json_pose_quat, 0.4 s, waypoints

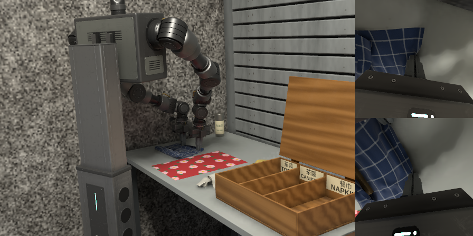R 540 -46 14, 7 13 -99, 90 -43 1, 2. L 575 80 13, 1 0 -100, 90 -43 1, 2. Base. Camera -1255 -1230 639, 79 58 -21, 58 -81 -6
{"right": {"position": [0.540, -0.046, 0.014], "rotation": [0.036, -0.843, -0.533, -0.063], "gripper": 0.002}, "left": {"position": [0.575, 0.080, 0.013], "rotation": [0.002, 0.845, 0.534, 0.002], "gripper": 0.002}, "base": [0.000, 0.000, 0.000]}

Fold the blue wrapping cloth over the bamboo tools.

{"right": {"position": [0.539, -0.047, 0.017], "rotation": [0.044, -0.844, -0.532, -0.055], "gripper": 0.000}, "left": {"position": [0.574, 0.083, 0.015], "rotation": [-0.005, 0.845, 0.534, -0.005]}}
